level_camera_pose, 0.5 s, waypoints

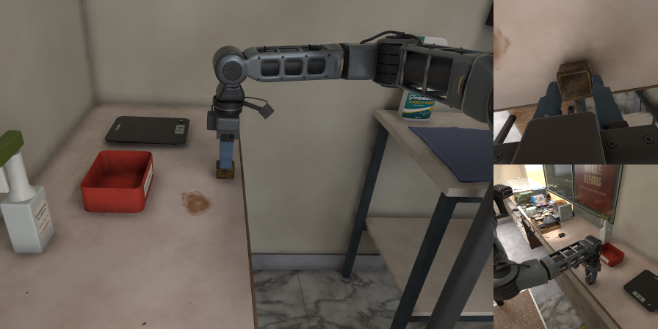R -24 442 802, -1 100 0, -6 0 100, 41. Camera 488, 3 49 87, 100 -6 0
R494610450499600500494500600041

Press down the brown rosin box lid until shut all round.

R494612450499600500494500600030
